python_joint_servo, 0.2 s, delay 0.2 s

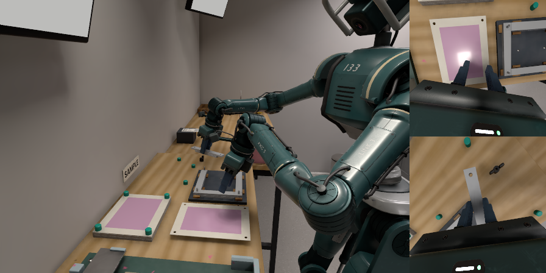R joints 56 41 -61 89 -132 89 73, 552 -269 93, 26 -16 -95, -54 -84 -1, 23. L joints 47 33 -59 116 43 -94 -133, 445 98 112, 33 -11 -94, -31 -95 0, 37. Torso joints 481. Base. Camera 416 832 482, 12 -95 -28, -99 -12 0
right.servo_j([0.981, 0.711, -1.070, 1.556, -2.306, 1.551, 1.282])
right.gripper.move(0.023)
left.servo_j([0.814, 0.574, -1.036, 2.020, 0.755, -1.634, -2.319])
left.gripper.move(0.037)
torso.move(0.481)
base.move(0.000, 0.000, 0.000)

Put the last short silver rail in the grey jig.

right.servo_j([0.950, 0.764, -1.106, 1.723, -2.275, 1.499, 1.097])
right.gripper.move(0.012)
